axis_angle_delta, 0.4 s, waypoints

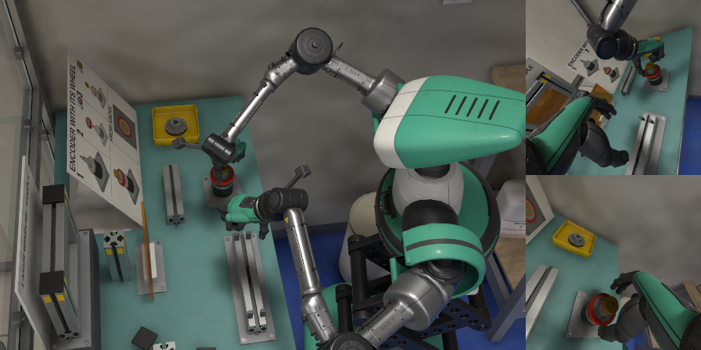R 508 -181 111, 0 -1 -100, -17 -99 1, 68, tips 15 5 124, 24 89 125, 7 88 125, -10 40 64, -21 39 58. L 440 65 203, 0 0 -100, -87 50 0, 68, tips 15 -5 125, 24 -88 126, 6 -88 126, -10 -40 66, -21 -39 60. Base. Camera 437 942 1502, -2 -62 -78, -100 -2 4

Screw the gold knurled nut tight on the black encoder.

right position: 0.0 0.0 0.8; rotation: 0.24 -0.15 0.96 0.9; gripper: 6.9; thumb: 0.0 -0.1 0.0; index: 0.0 0.0 0.0; middle: 0.0 0.0 0.0; ring: 0.0 0.0 0.2; little: 0.0 0.0 0.0
left position: 0.0 0.0 0.0; rotation: 0.59 0.81 -0.01 0.3; gripper: 6.8; thumb: 0.0 0.0 0.0; index: 0.0 0.0 0.0; middle: 0.0 0.0 0.0; ring: 0.0 0.0 0.0; little: 0.0 0.0 0.0
base: 0.0 0.0 0.0
